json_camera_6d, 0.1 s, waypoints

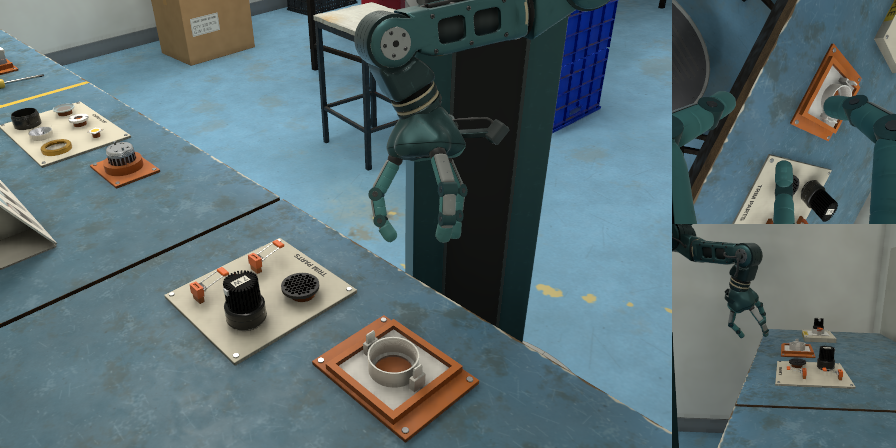R 118 7 822, 3 100 0, -72 2 -70, 85, tips 0 -56 153, 42 24 153, -42 24 153. Base. Camera 555, -5 -84 -54
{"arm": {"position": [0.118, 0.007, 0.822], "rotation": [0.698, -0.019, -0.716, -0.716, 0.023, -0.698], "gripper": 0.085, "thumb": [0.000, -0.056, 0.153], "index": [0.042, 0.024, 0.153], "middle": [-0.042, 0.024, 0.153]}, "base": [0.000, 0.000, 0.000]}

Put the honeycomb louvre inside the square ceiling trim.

{"arm": {"position": [0.010, -0.004, 0.829], "rotation": [1.000, 0.001, 0.000, 0.000, 0.234, -0.972], "gripper": 0.066, "thumb": [0.000, -0.041, 0.153], "index": [0.035, 0.020, 0.153], "middle": [-0.035, 0.021, 0.153]}, "base": [0.001, 0.000, 0.000]}
